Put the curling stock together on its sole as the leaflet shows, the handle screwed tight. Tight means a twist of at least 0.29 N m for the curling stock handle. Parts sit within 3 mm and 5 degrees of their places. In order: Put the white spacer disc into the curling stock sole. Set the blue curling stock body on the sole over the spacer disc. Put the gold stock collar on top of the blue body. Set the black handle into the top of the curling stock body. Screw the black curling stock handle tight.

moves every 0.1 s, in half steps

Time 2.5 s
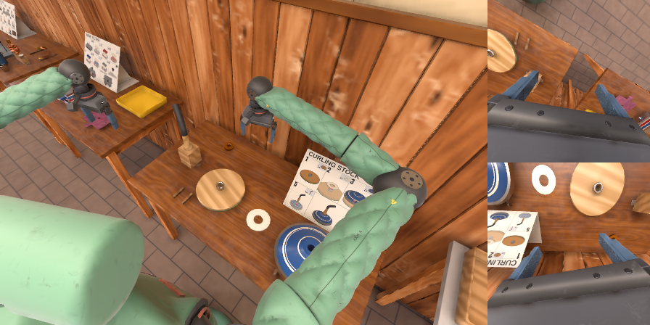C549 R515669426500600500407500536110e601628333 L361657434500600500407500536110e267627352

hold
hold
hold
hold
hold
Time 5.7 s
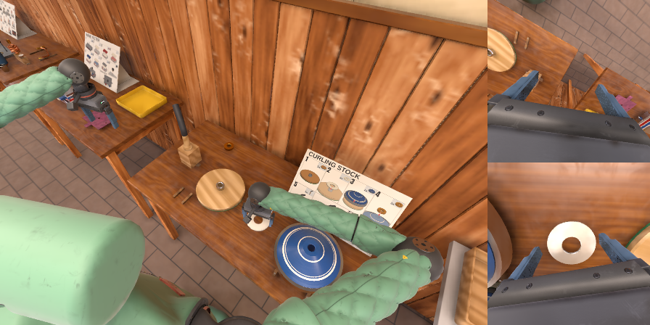C549 R516746373500600500407500536110e618667303 L361657434500600500407500536110e267627354

hold
hold
R498516496
R496534496
R498534496
R500526498
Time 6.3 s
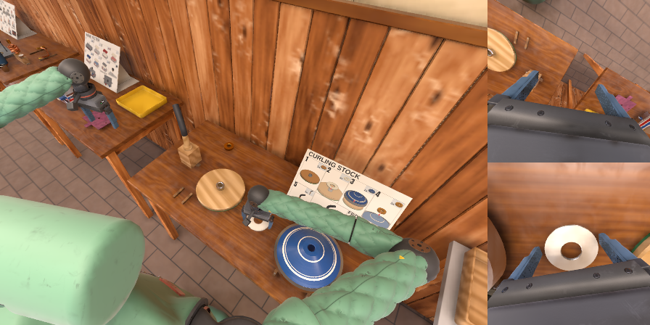C549 R516752373500600500407500536110e617670304 L361657434500600500407500536110e267627354

R500514498
R500502498
hold
R500498498500500500484
hold
hold
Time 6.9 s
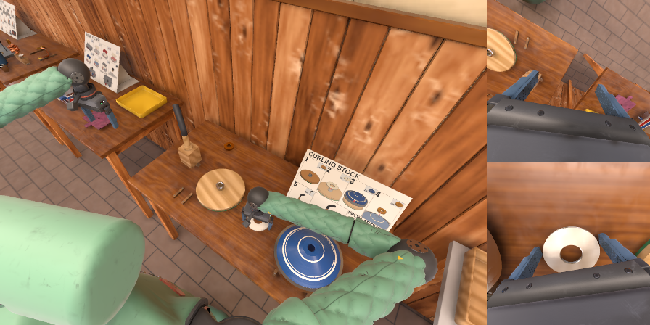C549 R515754373500600500407500536104e617671304 L361657434500600500407500536110e267627354

hold
hold
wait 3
R500478500
R496456504
R473440521
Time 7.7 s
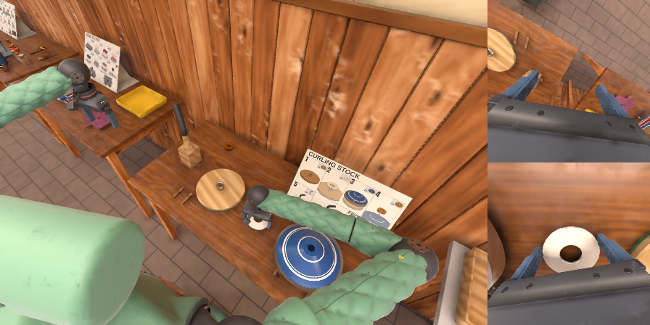C549 R515749374500600500407500536104e617669304 L361657434500600500407500536110e267627354

R449438540
R433450557e452490585
R424468566e439496594
R420482567e431504593
R420490565e427508586
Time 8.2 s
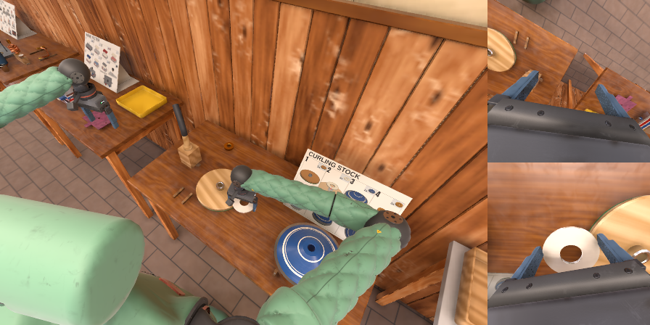C549 R497739390500600499407501536104e605667326 L361658434500600500407500536110e267627354

R418494567
R418496567
R418496567
R422496565
R440496549
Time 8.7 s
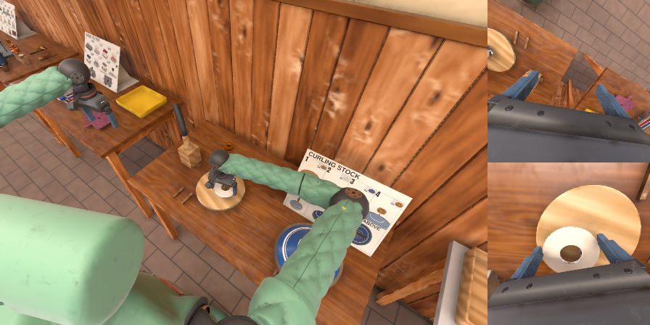C549 R475738409500600499407501536104e584669347 L361657434500600500407500536110e267627354

R460496532
R482496514
R496496502
hold
hold
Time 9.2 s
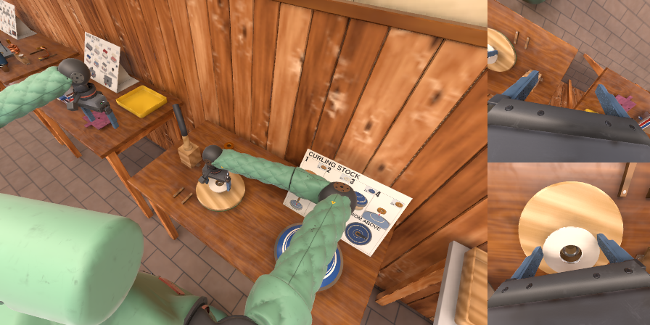C549 R469738414500600500407500536104e578669351 L361657434500600500407500536110e267627354

R500510498
R500524498
R502528498
R502524498
R502520498
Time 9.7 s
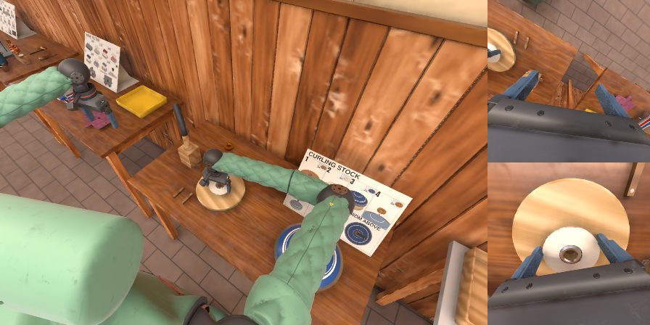C549 R469744414500600499407500536104e578672351 L361657434500600500407500536110e267627354

R500518498
R500510498
R500502498502500500510
hold
R500500496
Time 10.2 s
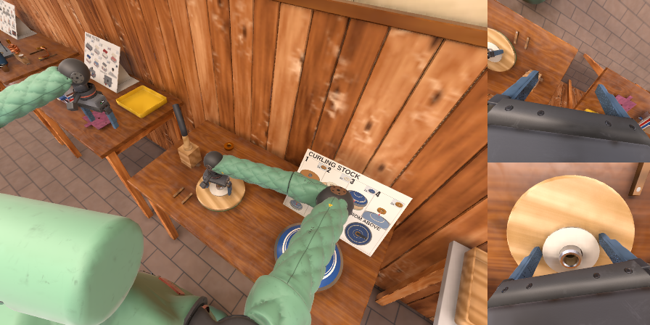C549 R469747414500600500407500536110e577674351 L361657434500600500407500536110e267627354

hold
hold
hold
R502474498 L521504488502506500500
R502446496498504502500 L547516479504514498500
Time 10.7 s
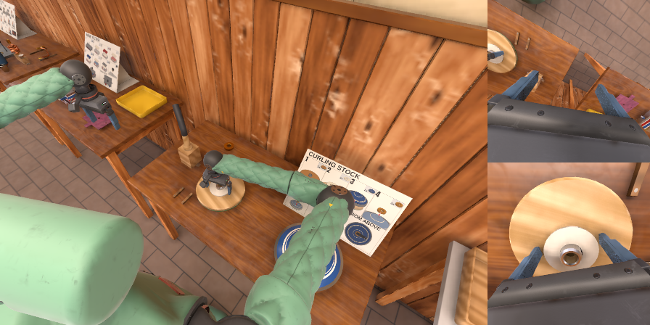C549 R469744414500600500407500537110e578673351 L364659433500600501408500539110e267626354

R509418491496514502500 L570526470504520498500
R520406482496524502500 L585532464504524498500
R538408468494530503500 L593534459504528496500
R556422454494530503500 L595534459507528495500e531464542
R567442445494530503500 L595534461507528495500e533460544
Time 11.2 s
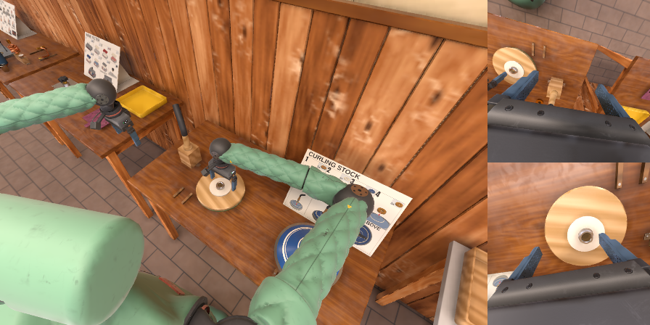C549 R479722406497600496419500558110e588664345 L388669423503600505420499560110e273620362

R576460438493530505500 L593534461505528495500e540462551
R580478435493530505500 L593538461505528495500e546464556
R585490431493532505500 L595538459505530495500e549464560
R583496431495530505500 L595536459503528494500e557466565
R582498433495530505500 L593536461503526494500e565468568
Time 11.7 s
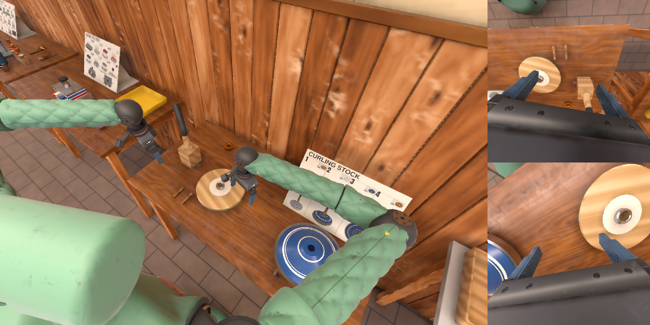C549 R501718388490599493439499579110e608663323 L413680412509599507439500579110e285610376

R584498433493532505500 L593538461505528495500e569468568
R585498431495530505500 L595536461505530493500e576472569
R582498433497530506500 L595536459503528492500e582480572
R582498433495530505500 L593536459503528492500e588484571
R584498433495530507500 L595538459503528492500
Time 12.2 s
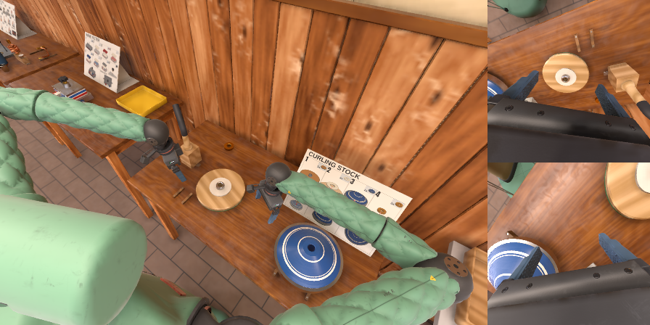C549 R523718369482598493465500594110e625661291 L439691400517598507463500593110e306602394

R582498435497530508500 L595536461503528494500
R582498435497530506500 L595534461501528494500e603500568
R582498435497530506500 L593536461501528492500e601506562
R582498435499532508500 L593538459501528492500e608512559
R582498435499530508500 L591538458501528492500e611516553
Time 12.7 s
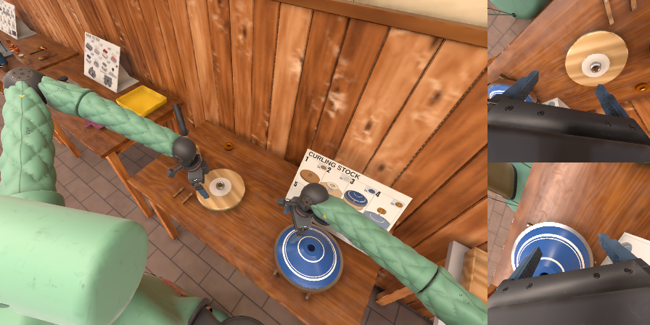C549 R546718351473596499494499600110e633655253 L466702389524597502489500599110e335602410

R580496437499530506500 L591536460501528492500e607522549
R578496439499530506500 L589536462501526492500e604530544
R580498437499530506500 L589536462501528492500e606532539
R578498437499530506500 L589536460501528492500e609534533
R578498439501530506500 L589536460499526492500e610536527
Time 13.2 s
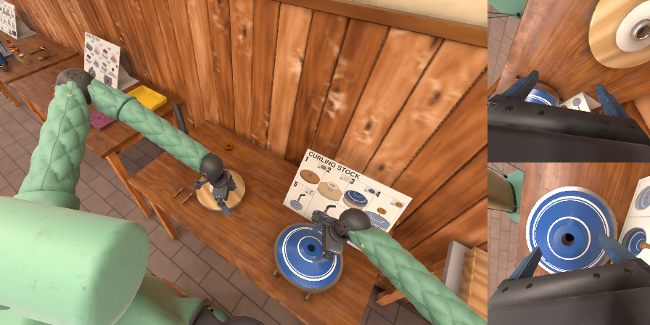C549 R569718333468594508523500597110e631644216 L491713377529595495516500599110e364608420

R580500439501530506500 L589536460499526492500e606540522
R580508439501530506500 L589534462499528492500e601542518
R579516441503530506500 L589536460499528492500e601546514
R571532446503530506500 L587536460499528494500e604546508
R564548451504530504500 L589536460497528494500e602548504
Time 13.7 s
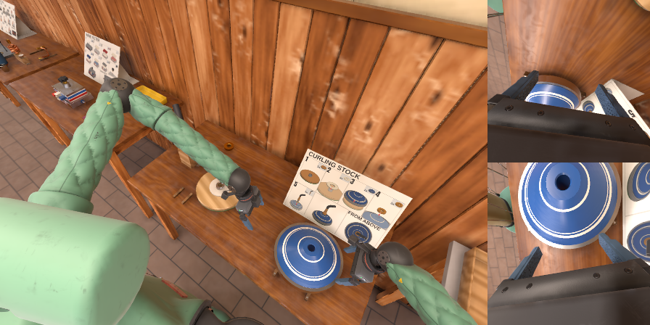C549 R588723318466592519548500588110e622632189 L514722366532594486540500592110e393618424

R542554469502524504500 L589536460497526494500e599552499
R518546486502516502500 L585534462497526494500e593554495
R505526495502508500500 L570528470499522494500e577542493
L547520477499514494500
L522508484498508496500
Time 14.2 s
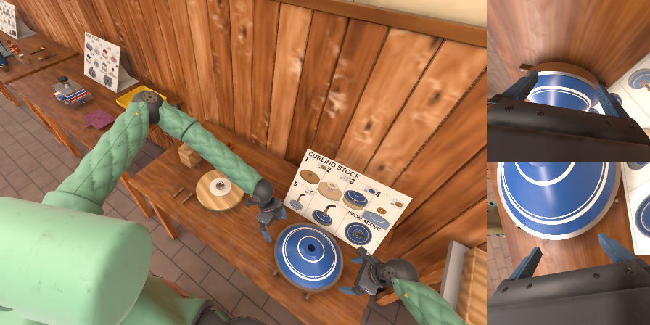C549 R595733313467591525559500581110e620630185 L536732356532591476559500581110e414629422

L503500494
hold
L498496500
R498498500
hold
